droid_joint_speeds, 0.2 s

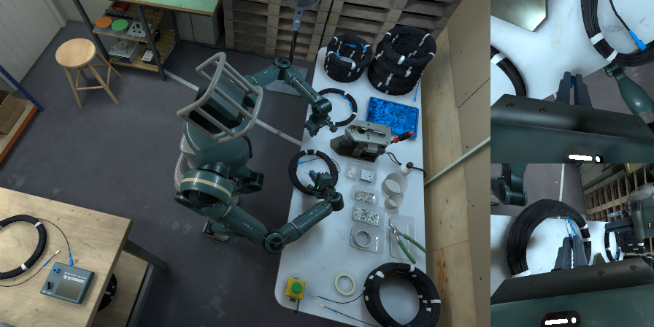R joints 58 15 -65 70 -67 78 -154, 434 71 826, -45 73 -52, -4 57 82, 5. L joints 53 62 -56 114 74 -96 1, 410 291 820, 1 0 -100, -71 -71 -1, 9. Torso joints 310. Base. Camera 276 -542 2053, -11 43 -90, 97 24 0

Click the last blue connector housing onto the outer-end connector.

[0.00, 0.00, 0.00, 0.00, 0.00, 0.00, 0.00, 0.95, 0.22, -0.31, -0.09, 0.28, 0.06, -0.25, -1.14, 1.00, 0.000, 0.000, 0.000, 0.00]
